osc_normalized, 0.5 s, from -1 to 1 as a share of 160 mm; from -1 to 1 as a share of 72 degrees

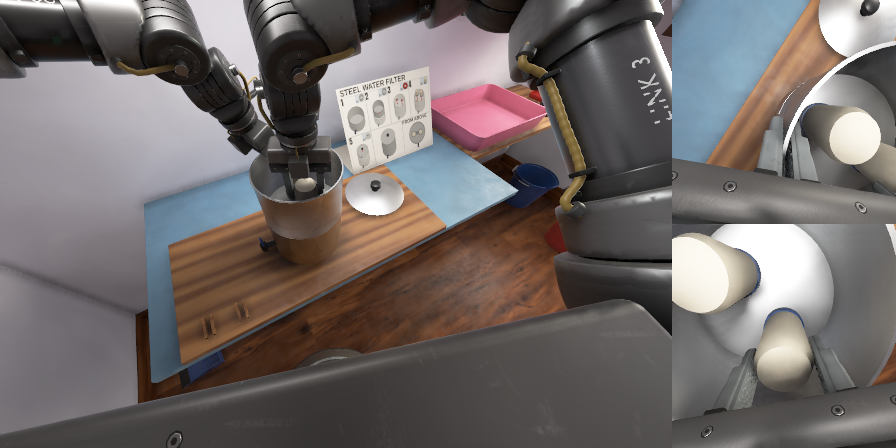R 473 -14 257, 0 0 -100, -17 -99 0, 51. L 597 55 256, 21 -27 -94, -78 -62 0, 5. Base. Camera 122 -14 607, 58 -11 -81, -19 -98 0

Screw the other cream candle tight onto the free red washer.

[0.000, -0.002, -0.002, 0.006, -0.001, -0.812, 0.17, 0.003, -0.002, -0.001, -0.003, -0.001, -0.006, 0.99, 0.000, 0.000, 0.000]
